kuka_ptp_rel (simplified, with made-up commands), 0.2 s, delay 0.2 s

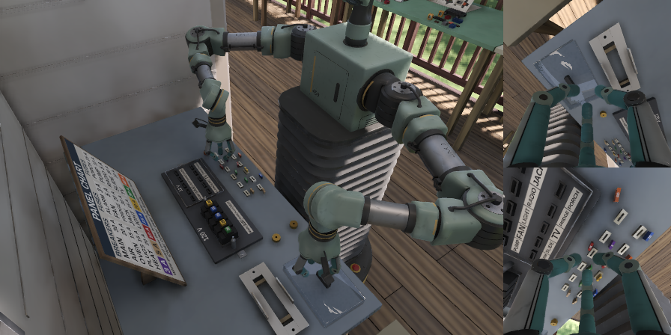R joints 88 40 -106 122 -128 91 48, 403 -166 81, 0 0 -100, -99 -13 0, 22, tips 0 -19 146, 17 9 147, -16 10 146. L joints 88 74 -89 116 -126 108 11, 403 397 160, 0 0 -100, 100 7 0, 27, tips 0 22 147, 19 -11 147, -19 -11 147. Torso joints 383. Base. Camera 726 704 901, -33 -64 -69, -89 46 -1

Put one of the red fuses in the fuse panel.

R: PTP_REL {A1 -0.36, A2 -0.04, A3 -0.03, A4 -0.04, A5 -0.36, A6 -0.12, A7 0.17}
R: GRIP(21.2)
L: PTP_REL {A1 0.03, A2 0.05, A3 0.02, A4 0.14, A5 -0.02, A6 0.03, A7 0.07}
L: GRIP(27.3)
